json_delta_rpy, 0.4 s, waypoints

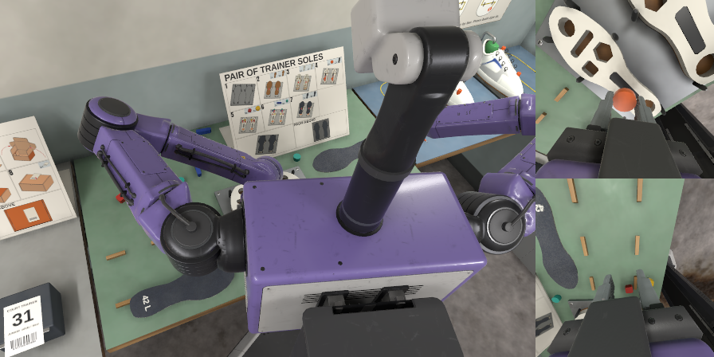R 394 -252 122, 0 0 -100, -89 -46 0, 42. L 294 112 81, 0 1 -100, -58 -81 -1, 40. Base. Camera -231 190 968, 60 -10 -79, -10 -99 5

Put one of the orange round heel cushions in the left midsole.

{"right": {"position": {"x": 0.1, "y": 0.0, "z": 0.0}}, "left": {"position": {"x": -59.1, "y": -26.2, "z": -13.2}, "rotation": {"roll": -0.4, "pitch": 0.2, "yaw": -2.6}, "grip": 0.32}}
